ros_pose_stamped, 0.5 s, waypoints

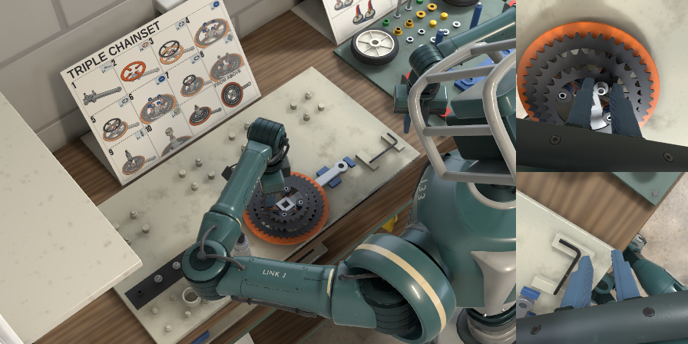R 331 -253 77, 0 -1 -100, -76 -65 0, 23. L 447 104 64, 0 1 -100, 84 -54 0, 20. Base. Camera -178 693 1347, 43 -39 -81, -71 -70 -4
right_pose: {position: {x: 0.3308, y: -0.2526, z: 0.0766}, orientation: {x: 0.907, y: -0.421, z: 0.001, w: 0.003}}
right_gripper: {position: 0.0228}
left_pose: {position: {x: 0.4472, y: 0.1041, z: 0.0638}, orientation: {x: -0.878, y: -0.478, z: -0.002, w: 0.003}}
left_gripper: {position: 0.0195}
base: {forward: 0.0000, left: 0.0000, turn_left: 0.000}

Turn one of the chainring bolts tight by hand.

right_pose: {position: {x: 0.3307, y: -0.2526, z: 0.0767}, orientation: {x: 0.907, y: -0.421, z: 0.001, w: 0.003}}
left_pose: {position: {x: 0.4472, y: 0.1040, z: 0.0639}, orientation: {x: -0.465, y: -0.885, z: -0.001, w: 0.001}}
base: {forward: -0.0001, left: 0.0002, turn_left: 0.000}
